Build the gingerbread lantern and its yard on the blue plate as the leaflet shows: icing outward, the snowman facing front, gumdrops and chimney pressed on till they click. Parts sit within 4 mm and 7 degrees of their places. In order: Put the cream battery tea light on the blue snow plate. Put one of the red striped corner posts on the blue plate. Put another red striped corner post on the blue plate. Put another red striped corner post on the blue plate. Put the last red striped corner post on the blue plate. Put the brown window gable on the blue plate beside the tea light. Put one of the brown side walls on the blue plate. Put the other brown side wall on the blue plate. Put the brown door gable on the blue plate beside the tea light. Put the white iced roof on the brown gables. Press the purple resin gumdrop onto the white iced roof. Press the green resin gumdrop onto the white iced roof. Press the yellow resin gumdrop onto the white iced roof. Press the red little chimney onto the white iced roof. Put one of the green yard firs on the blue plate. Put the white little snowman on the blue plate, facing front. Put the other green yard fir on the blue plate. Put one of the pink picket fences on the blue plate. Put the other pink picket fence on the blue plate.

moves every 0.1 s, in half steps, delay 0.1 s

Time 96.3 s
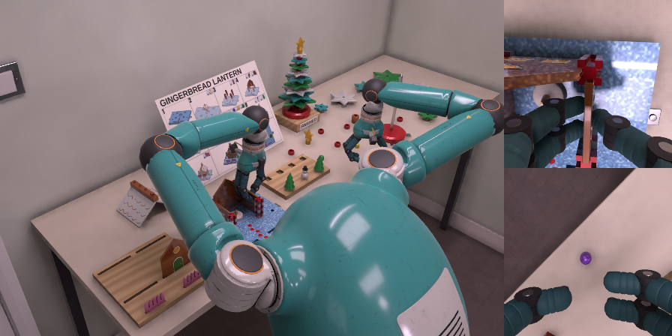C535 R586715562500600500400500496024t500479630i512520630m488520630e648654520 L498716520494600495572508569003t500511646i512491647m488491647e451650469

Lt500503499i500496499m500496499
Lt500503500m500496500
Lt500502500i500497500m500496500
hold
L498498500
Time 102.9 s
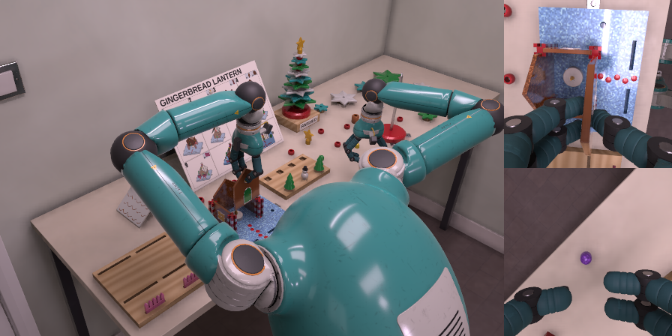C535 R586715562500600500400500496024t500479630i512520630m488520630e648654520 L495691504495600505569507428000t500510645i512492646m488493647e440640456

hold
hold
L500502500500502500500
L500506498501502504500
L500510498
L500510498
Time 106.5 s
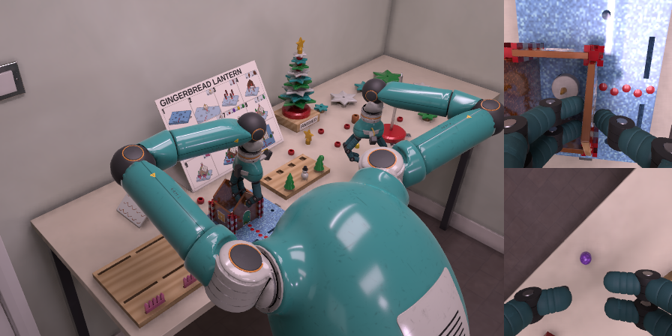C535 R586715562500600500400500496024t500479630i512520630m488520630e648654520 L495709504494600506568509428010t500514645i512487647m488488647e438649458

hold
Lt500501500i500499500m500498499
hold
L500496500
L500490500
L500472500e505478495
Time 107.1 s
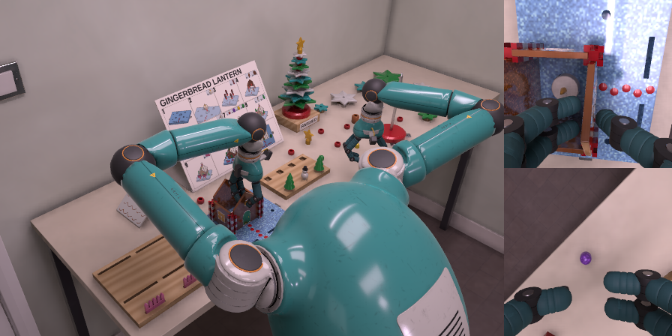C535 R586715562500600500400500496024t500479630i512520630m488520630e648654520 L495708504494600506568509428013t500515645i512486647m488485646e438649458

L500452500500498500500t500504500i500496500m500496500
L494438501500488500500t500509500i500491500m500492500
L487440505500474500500t500508500
L477462509500456500500
L469486510500444500500
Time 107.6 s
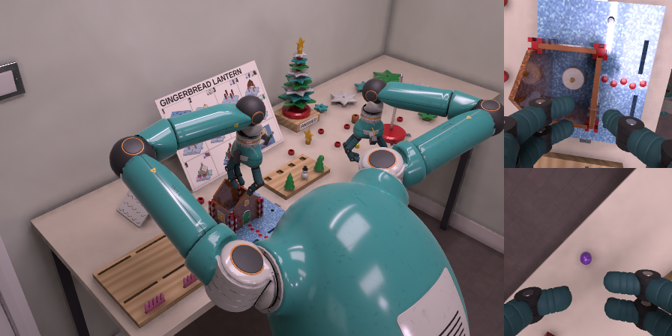C535 R586715562500600500400500496024t500479630i512520630m488520630e648654520 L493695505493600506578509437028t500523646i512478647m488478646e439641456

L465502509500440498500
L467504509500438498500e494492489
L468504511500438500500e496490491
L468504511500438500500e496494493
L468506511500440500500e494500493
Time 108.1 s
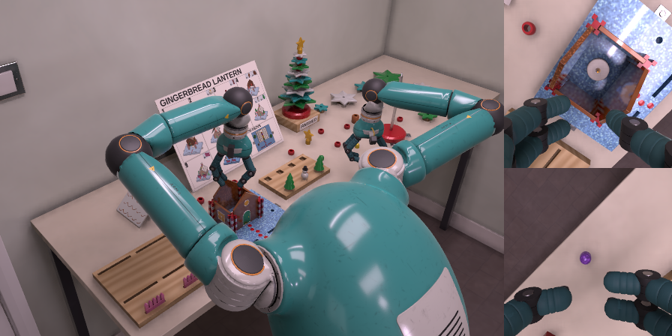C535 R586715562500600500400500496024t500479630i512520630m488520630e648654520 L484695508492600501599508489030t500524646i512477647m488477646e438639453

L466506511500440500500e496496493
L466504511500438500500
L468504511502438500500
L466504511502438500500
L465504509502440500500
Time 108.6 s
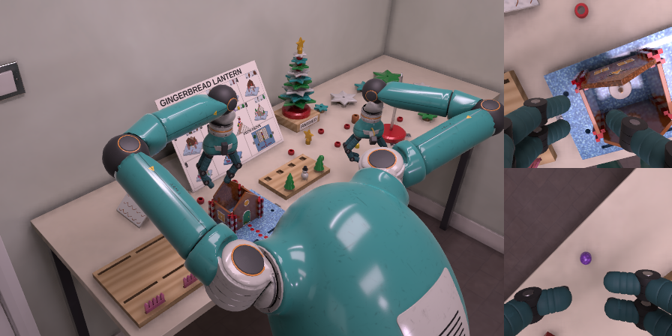C535 R586715562500600500400500496024t500479630i512520630m488520630e648654520 L476697510493600496591508540030t500524646i512477647m488477646e437639452

L467506509500440500500
L468504511500438498500
L466504511502438498500
L465504509502438500500e496494491
L467506509500440500500
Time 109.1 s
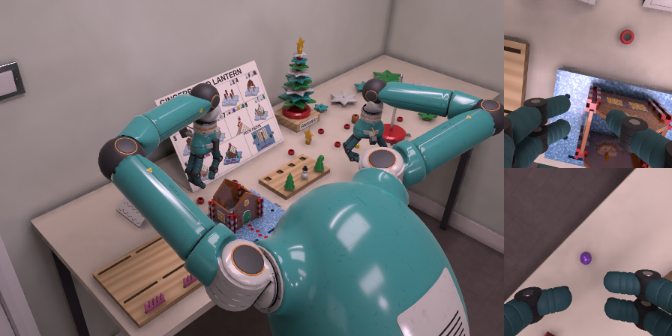C535 R586715562500600500400500496024t500479630i512520630m488520630e648654520 L466698513497600494550507586030t500524646i512477647m488477646e435639450

L468504511500440500500
L466504511502438500500
L465504509502438502500
L465504509502438500500
L467504509500440500500
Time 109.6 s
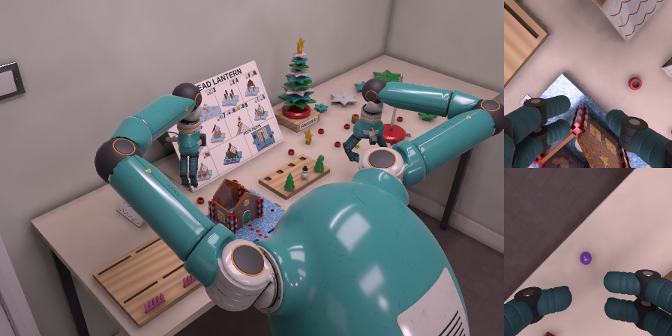C535 R586715562500600500400500496024t500479630i512520630m488520630e648654520 L457699515500600494495506600030t500524646i512477647m488477646e434640448

L467504509500440500500
L467506509502438500500e499494496
L465504509502438500500
L466502511500438502500
L468504511500440502500
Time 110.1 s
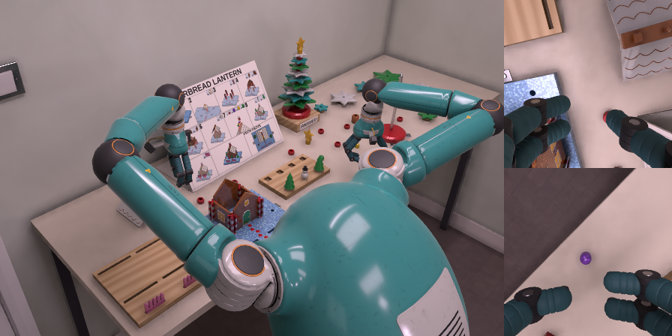C535 R586715562500600500400500496024t500479630i512520630m488520630e648654520 L448700518504600495442506581030t500524646i512477647m488477646e434639448

L468506511502438500500
L467506509502438500500
L467504507500440500500
L467504509500438500500
L467504509500438502500
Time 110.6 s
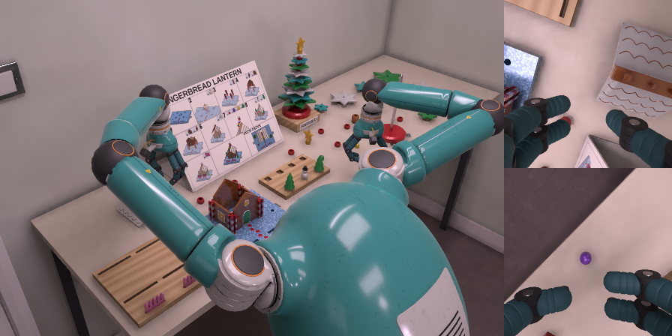C535 R586715562500600500400500496024t500479630i512520630m488520630e648654520 L440702520505600498407506537030t500524646i512477647m488477646e433640447

L466504511500438502500
L468504511502440500500
L467506509502440500500
L467504509500438500500e505498505
L467504509500438500500e508496509
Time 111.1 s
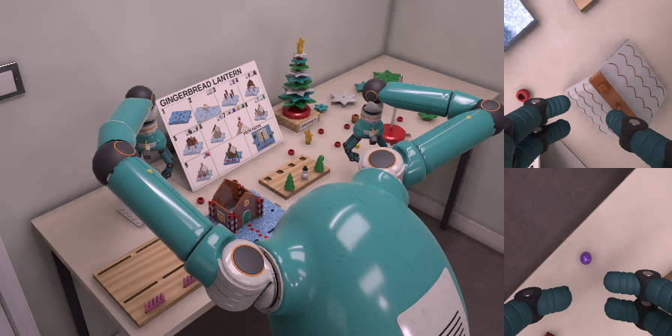C535 R586715562500600500400500496024t500479630i512520630m488520630e648654520 L431703523505600501402505480030t500524646i512477647m488477646e434640449

L468504511500440502500
L467506509500440502500
L469506508500444500500
L481504506500464500500
hold
